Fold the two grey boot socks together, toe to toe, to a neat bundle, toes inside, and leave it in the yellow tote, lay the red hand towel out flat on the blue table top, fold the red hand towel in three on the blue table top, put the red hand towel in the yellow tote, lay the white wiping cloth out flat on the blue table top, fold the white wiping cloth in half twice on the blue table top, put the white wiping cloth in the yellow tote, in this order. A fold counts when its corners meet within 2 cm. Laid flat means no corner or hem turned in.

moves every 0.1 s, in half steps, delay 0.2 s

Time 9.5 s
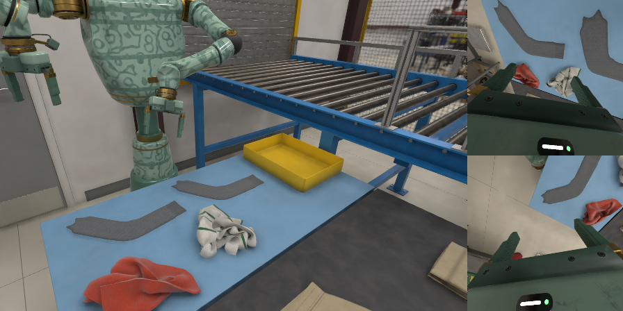C528 R369556425500600500598500481110e303492452 L440594462488587453584534541110e499522531

L460402401438538500500e496482487
L451392412438546498500e493482487
L443386430437552493500e493482487
L435388451437556488500e493482487
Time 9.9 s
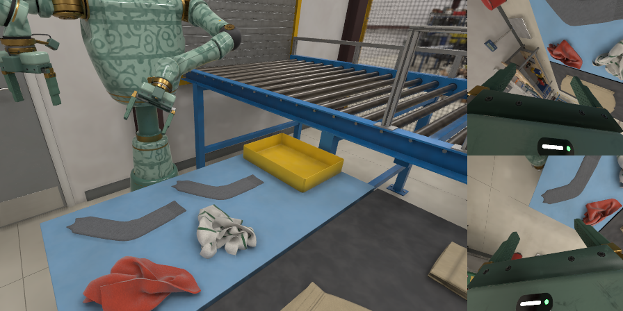C528 R369556425500600500598500481110e303492452 L433576442473563428590544504110e498518528

L432396473440560482500e492482486
L429406494442566475500e492478486
L430426516445568470500
L438448530450568464500
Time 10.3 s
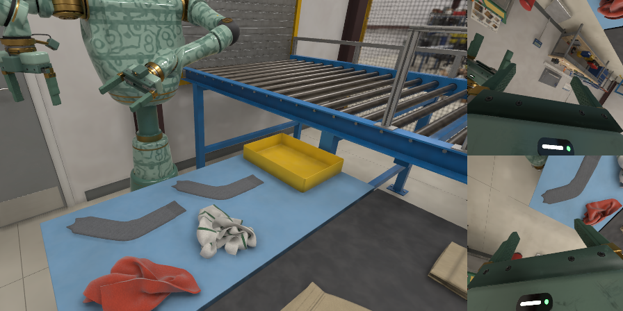C528 R369556425500600500598500481110e303492452 L418553432444533424583523449110e496513525

L449472542456570459500e488478487
L466496548462568453500e486478485
L487518550468564448500e488478487
L505530547474560445500e488476487
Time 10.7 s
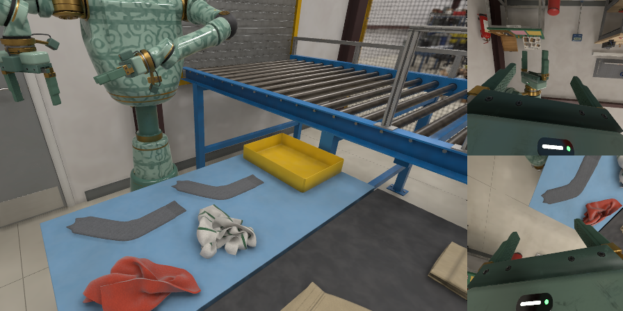C528 R369556425500600500598500481110e303492452 L406544439419530450544477413110e494507522

L527540541481556441500e488476490
L545544534485550440500e488478490
L560542524490544439500e486474491
L574536516494536440500e485474487
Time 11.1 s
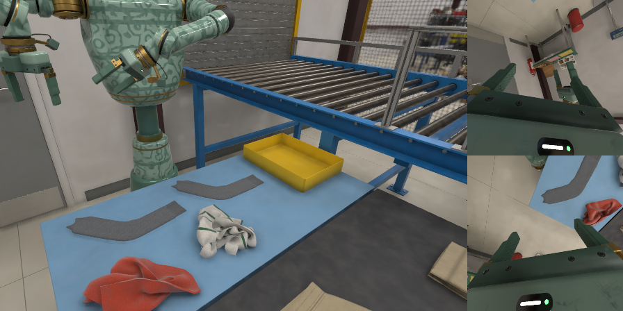C528 R369556425500600500598500481110e303492452 L408551449422559479489453412110e491502519

L580528510498530442500e486476491
L585520506501522445500e486478488
L583508502502516449500e486478488
L579502500503512453500e488482492
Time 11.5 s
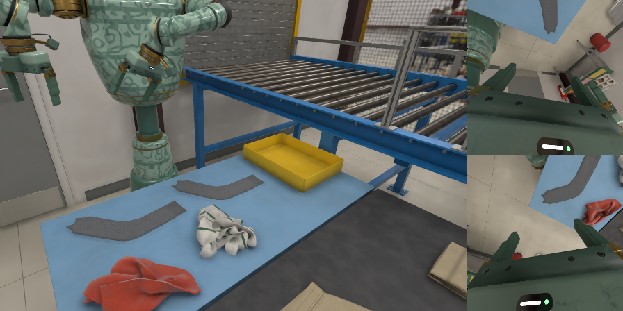C528 R369556425500600500598500481110e303492452 L425558452450587493448464423110e489498517

L572494499503508459500e488480492
L564490498504506463500e489486497
L555488498504504469500e489492494
L544490500504502475500e493492498
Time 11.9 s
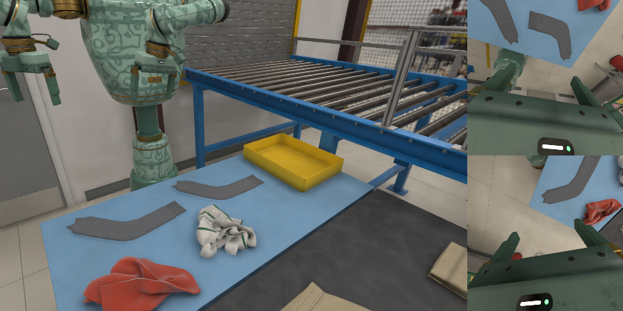C528 R369556425500600500598500481110e303492452 L442559451481598498433485427110e487493516

L533490500501500480500e496490498
L523490501501500486500e497490500
L513496502e496500496
hold
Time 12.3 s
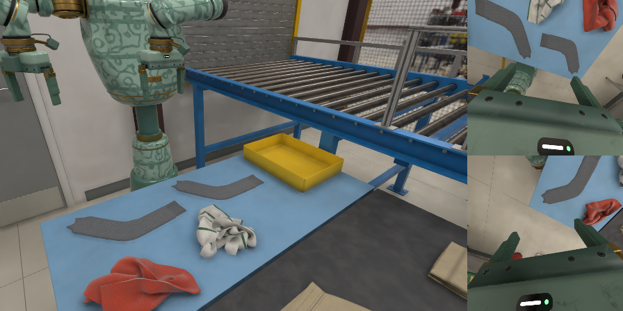C528 R369556425500600500598500481110e303492452 L450556451498600499431498428110e485491515

hold
hold
hold
hold
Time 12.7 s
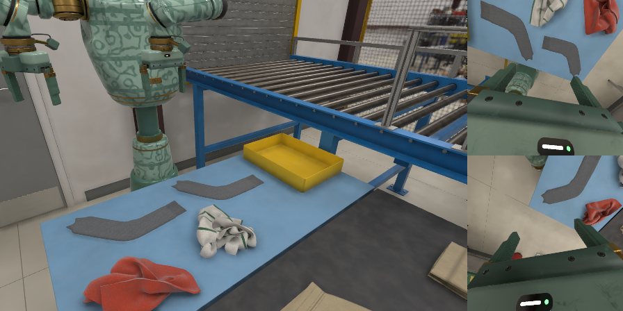C528 R369556425500600500598500481110e302493452 L451556451500600500431500428110e485491515

hold
R500500500 L501502501
R500506500 L501506501
R500514503e501510499 L501514501e499510499
R500520503e500522500 L499520501e499516499
R500526500e500532500 L499526501e499524499
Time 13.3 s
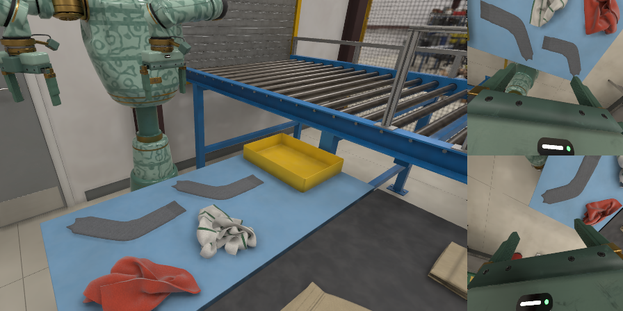C528 R369557425500600500598500481110e303493452 L452557451499600500431500428110e485492515

R500532500e500538500 L500532500e500530497
R500540500e500542500 L500540500e500538497
R500546500e500546500 L500546500e500542497
R500552500e501548499 L501550501e501546499
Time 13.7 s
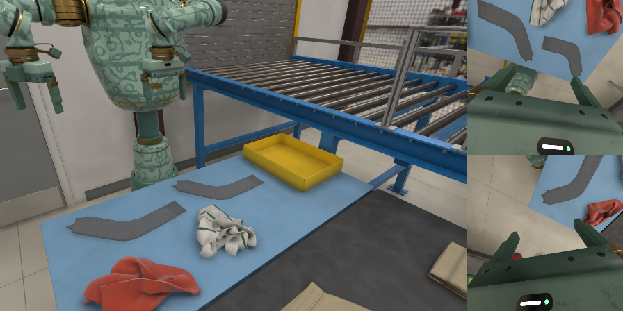C528 R369563425500600500598500481110e303500452 L451563451500600500431500428110e485497514

R499554501e501548499 L501552501e503548497
R500548503e500546500 L500550500e503546497
R501546501e501546499 L500546500e502544496
R500546500e501546499 L500546500e503544497
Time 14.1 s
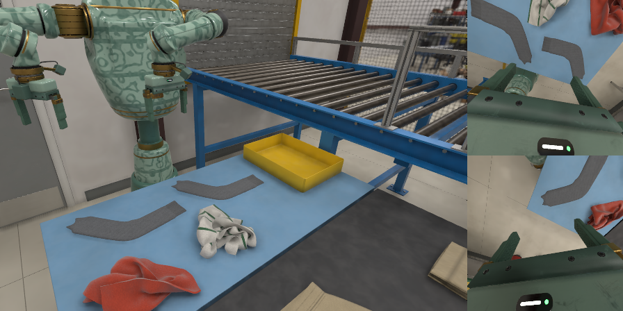C528 R369575425500600500598500481110e303510452 L452575451500600500431500428110e485507514

R499544501e500546500 L501544501e503542497
R499542501e501544499 L500542503e504542496
R501542501e501542499 L500542503e504542496
R501540501e501542499 L500540500e504540496
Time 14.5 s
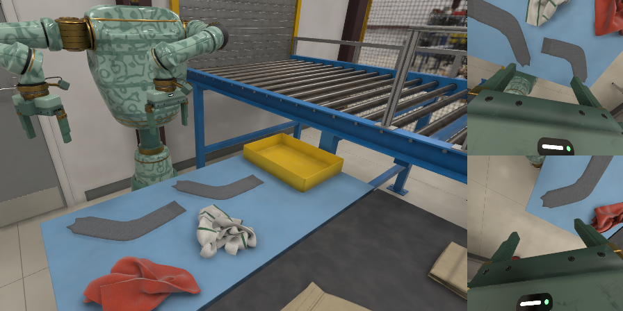C528 R369585425500600500598500481110e303520452 L452585451500600500431500428110e486517513

R499542501e501542499 L500542500e503540494
R499540501e501540499 L499540501e504540496
R500538500e501538499 L500538500e504538496
R501536501e503538497 L501538501e504538496
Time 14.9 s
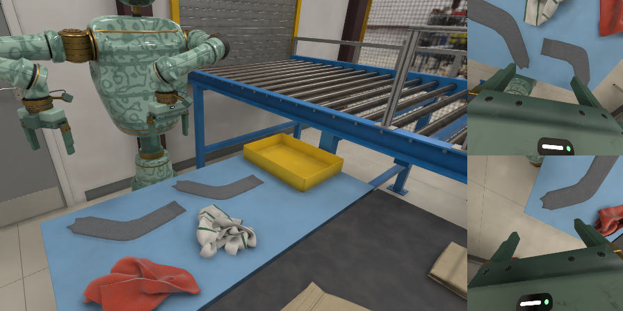C528 R369595425500600500598500481110e303530452 L452595451499600500431500428110e487526512

R501538501501500501500e501538499 L500538503e506538495
R500538500e501536499 L500536500e506536495
R499536501e500534500 L500536500e503536494
R499532501e499532501 L499534501e506534495
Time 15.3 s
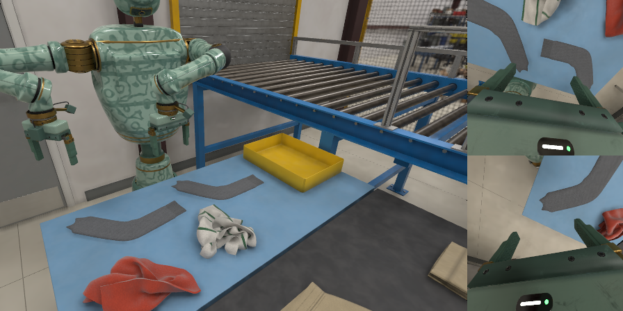C528 R369604425500600500598500481110e303538451 L452604451500600500431500428110e489535512

R500532500e500532500 L500534503e506532495
R501532501e500530500 L501532501e506532495
R501530501e500528500 L500530500e505530493
R500528500e500526500 L500528500e505528493
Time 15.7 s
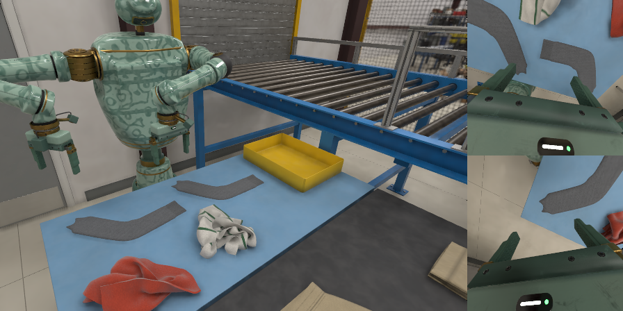C528 R369611425499600500598501481110e303546451 L451612451499600500430500428110e490542511

R499528501e497526500 L500528503e506528495
R500528503e500524500 L501526501e507526493
R501530501e500524500 L500530500e505530493
R500528500e500524500 L500530500e505530493
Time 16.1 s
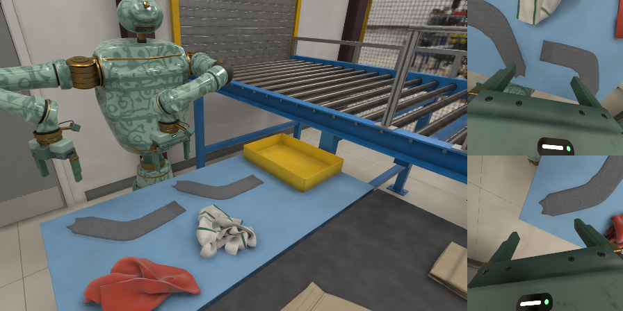C528 R369618425499600500598501481110e303552451 L451618451499600500431500428110e492549510

R500526500e500522500 L499526501e506528492
R499534501e500526500 L500532503e507532493
R499532501e500526500 L501532501e507532493
R500528500e500524500 L500530500e506530492
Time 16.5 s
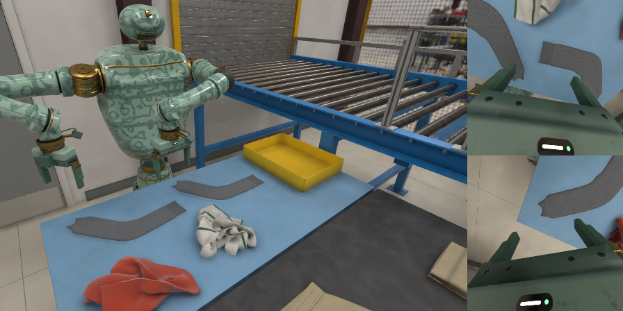C528 R369624425499600500598501481110e303557450 L451625451499600500431500428110e493555508

R500534503e501526499 L499532501e507534490
R501536501e501528499 L501536501501500499500e509538492
R500536500e500528500 L501536501e509536492
R500536500e500524500 L500536500e509534492
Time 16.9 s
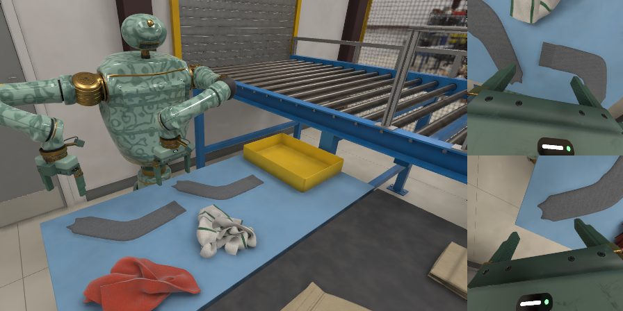C528 R369632425499600500598501481110e303563450 L451632451499600500431500428110e495562507

R499534501e501522501 L499534501e512534492
R499528501e500522503 L499528501e513532491
R501520501e500514503 L500520500e510524493
R500514500 L499514501
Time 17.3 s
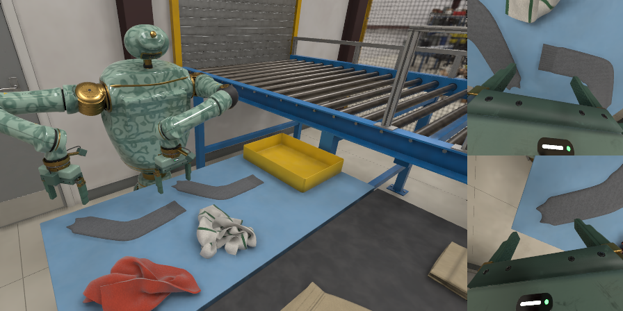C528 R369640425499600500598501481110e304569450 L452640451500600500431500428110e497570505

hold
R498502504500500497500
R500502503
R500500500500500500500
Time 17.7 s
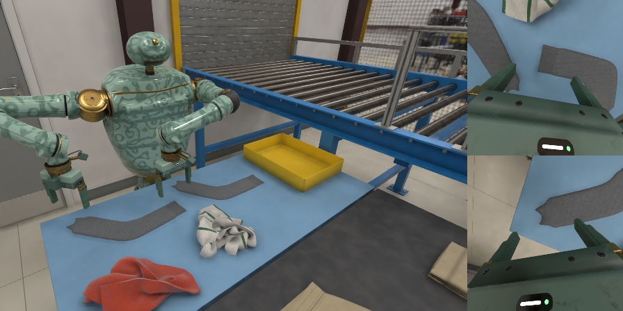C528 R369643425499600500598501481110e304571450 L451643451500600500431500428110e498574504

R500500500 L501500501
hold
R499508501500500500476 L500508500497500500476
R500524500 L500526500
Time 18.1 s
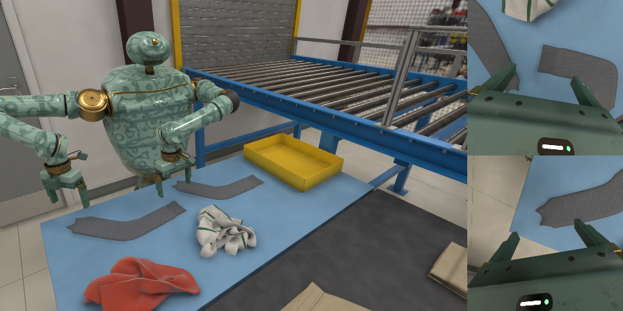C528 R369644425500600500598500481110e304570451 L451644451500600501431500428110e498574504

R501540501500500500460 L501540501500498500460
R501548501500500500469 L500548500500498500469
R500544500500500500464 L499546501500500500476
R500538503 L500538503
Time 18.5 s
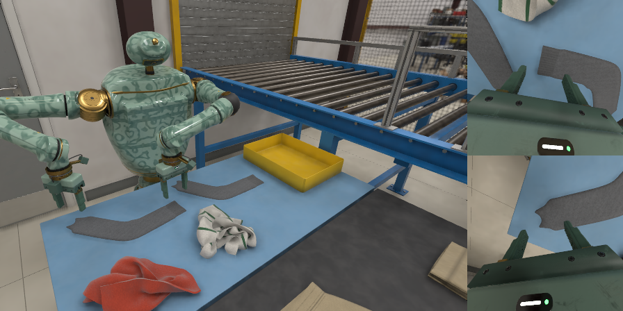C528 R369649425500600500598500481070e305572449 L452649451500600500431500428058e498577504

R500526503 L501526501
R500510500
hold
hold
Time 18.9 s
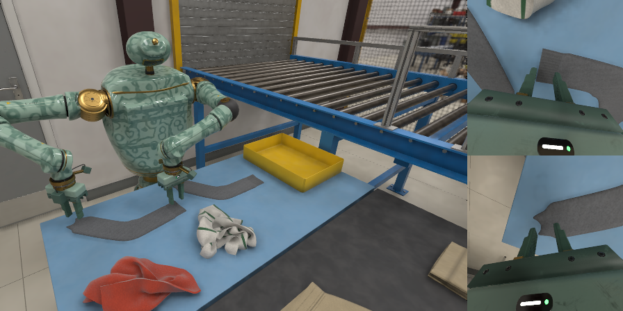C528 R369657425500600501598500481034e306575447 L452657451500600500431500428034e498582503

hold
R500512503 L501514501
R500536506 L503538503
R500546506 L503548503
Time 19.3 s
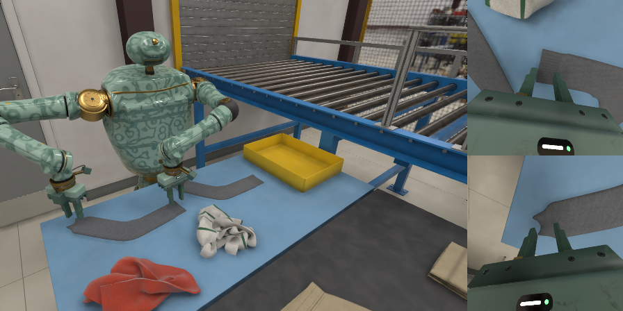C528 R369658425500600500598500481034e306575447 L452658451500600500431500428034e498582503

R500536503497502500500 L501538501
R500522503 L501522501
R499518501 L501518501
R499512501 L500512500
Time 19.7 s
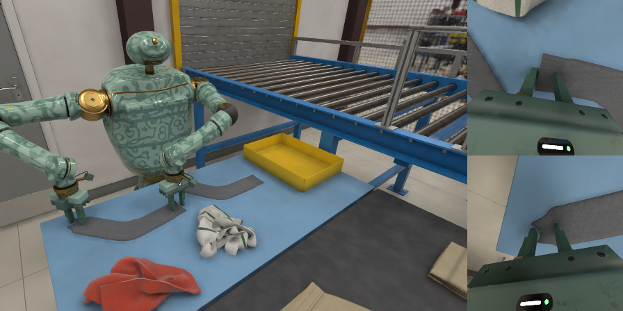C528 R369664426501600498598499481034e307578445 L452665451500600499431499428034e497587504

R499508501 L501510501
R499506501 L501508501
L501506501
R499506501
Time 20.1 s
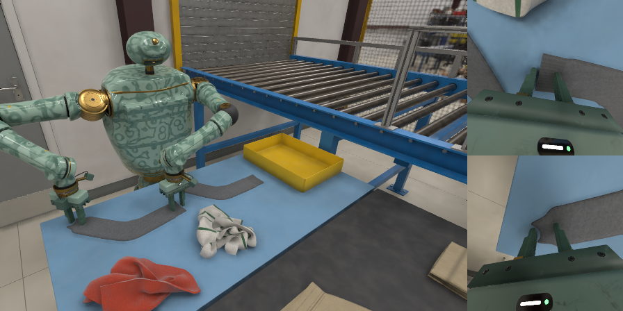C528 R369664426501600499598499481034e307577446 L452665451499600499431499428034e497588504

R499504501
R500504500501500501490 L500504500501500499489
R503504500 L497504497
R506504500501500501490 L496504496501500499490
R507504499501500501490 L496504496501500499490
R507504499501500501490 L494506497501500499494
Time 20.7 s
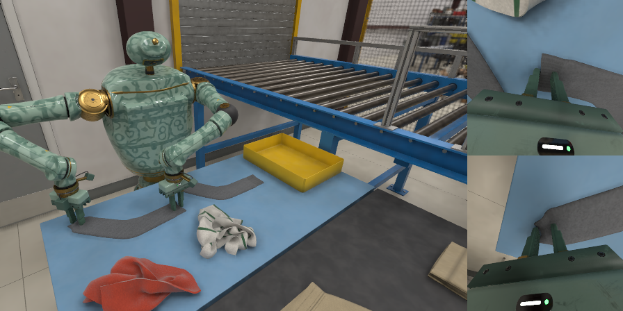C528 R370664426500600499598499480023e307578445 L452665451499600499431499428014e497587504

R507504499500498500493 L493506495500500500494
R507504499500498500493 L494506497
hold
hold
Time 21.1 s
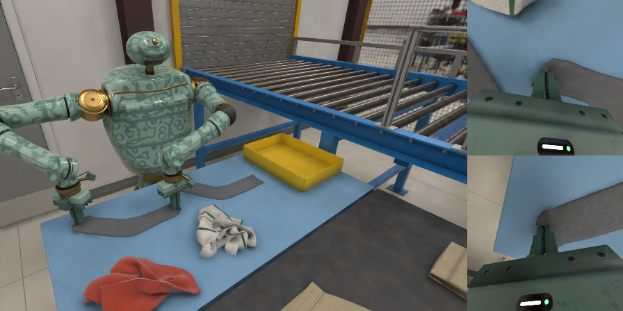C528 R371664425500600499598500481004e308579444 L451665450500600499431499428005e495588503

hold
R505486490 L500486489
R511462479 L502462476501500499500
R517432465500502500495 L503428462501500499495
R524406456 L505404452
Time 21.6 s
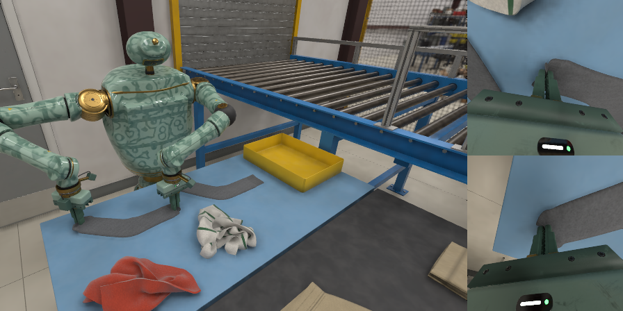C528 R372663425500600499598500481003e308580444 L451664449500600499431499428004e495587502

R540396458500500503500 L517392451
R555396468 L533392459500502500500
R574412492501502501500 L557410482500504500500
R591432519500504500500 L579432509500504500500
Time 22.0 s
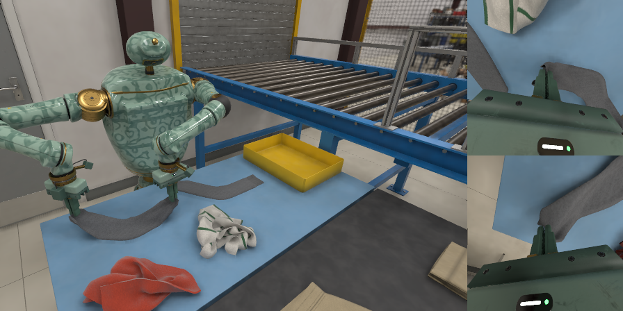C528 R378644416500600500598500481002e311581441 L453644439500600500431500428003e489576500

R606458549499506501500 L599458534500504500500
R611478569500506500500 L610480551500506500500
R613492578500506500500e614516449 L615492560503506500500
R610498581500506500500e621500456 L615498565503506500500
